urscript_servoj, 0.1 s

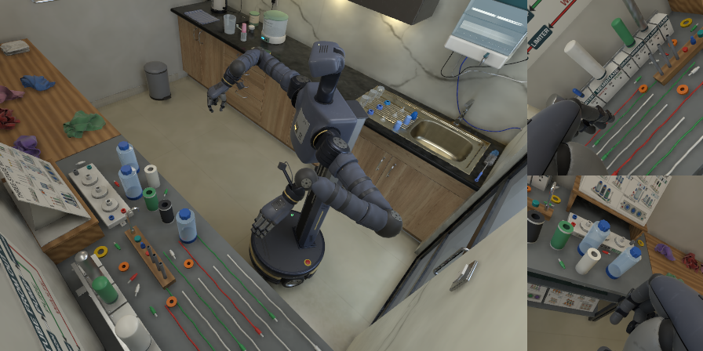R joints 95 67 -77 128 74 -80 52, 471 -231 1221, 0 0 -100, 98 18 0, 15, tips 15 25 124, 15 68 125, 6 43 74, -10 40 66, -21 39 60. L joints 108 107 -86 137 74 -84 48, 359 429 1211, 0 0 -100, -94 -34 0, 96, tips 15 12 123, 21 -106 124, 4 -106 125, -13 -107 122, -28 -104 102. Torso joints 828. Base. Camera 584 959 2079, -22 -64 -74, -97 21 11
servoj([1.6518, 1.1693, -1.3356, 2.2380, 1.2840, -1.3907, 0.9088]) # right
rq_move(214) # right
set_thumb([0.015, 0.025, 0.124]) # right
set_index([0.015, 0.068, 0.125]) # right
set_middle([0.006, 0.043, 0.074]) # right
set_ring([-0.010, 0.040, 0.066]) # right
set_little([-0.021, 0.039, 0.060]) # right
servoj([1.8793, 1.8707, -1.5003, 2.3904, 1.2904, -1.4588, 0.8457]) # left
rq_move(0) # left
set_thumb([0.015, 0.012, 0.123]) # left
set_index([0.021, -0.106, 0.124]) # left
set_middle([0.004, -0.106, 0.125]) # left
set_ring([-0.013, -0.107, 0.122]) # left
set_little([-0.028, -0.104, 0.102]) # left
set_torso([0.828])
set_base([0.000, 0.000, 0.0000])

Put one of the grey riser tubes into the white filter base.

servoj([1.6526, 1.1643, -1.3361, 2.2392, 1.2817, -1.3942, 0.9140]) # right
servoj([1.8794, 1.8735, -1.5001, 2.3867, 1.2924, -1.4569, 0.8400]) # left
set_base([0.061, 0.003, 0.1223])
